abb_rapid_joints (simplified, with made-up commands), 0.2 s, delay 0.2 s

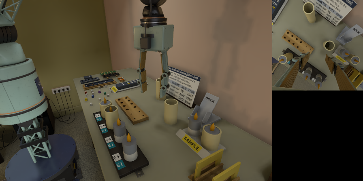R joints 48 50 85 0 47 104, 622 -656 172, -2 1 -100, 47 -88 -2, 76. Torso joints 154. Base. Camera 324 -1138 430, 38 82 -42, 90 -44 -6
MoveAbsJ [47.8,49.7,85.0,-0.3,46.6,104.4], v10, fine, tool0;
g_MoveTo 75.8;
Set_torso [154.2];
Set_base [0.0,0.0,0.0];

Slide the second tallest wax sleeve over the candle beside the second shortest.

MoveAbsJ [45.9,55.1,74.7,0.0,50.1,106.1], v300, fine, tool0;
g_MoveTo 75.7;
Set_base [-0.1,0.0,0.0];
